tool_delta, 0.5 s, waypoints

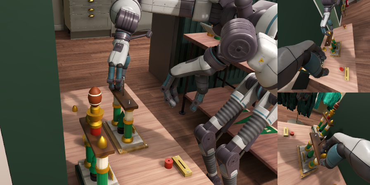R -52 486 986, -1 100 0, -32 0 -95, 25, tips 21 36 153, 33 81 154, 9 82 154. L 158 403 712, 0 100 1, 86 0 -51, 39, tips 22 -28 153, 33 -87 154, 9 -88 154. Base. Camera 698, 3 47 88, 100 -6 0

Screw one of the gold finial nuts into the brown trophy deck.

R500499502500500500495t500506500i500500500m500500500 L500500500500501499499t500500500i500499500m500500500 B500500500
